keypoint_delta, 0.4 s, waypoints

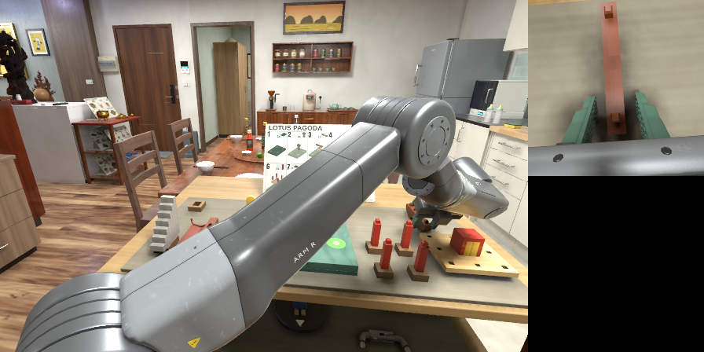R 468 404 692, 7 85 53, 99 -1 -12, 42. Base. Camera 1299, 0 34 94, 100 0 0

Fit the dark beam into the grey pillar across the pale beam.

R500502500540499496460500505 B500500500
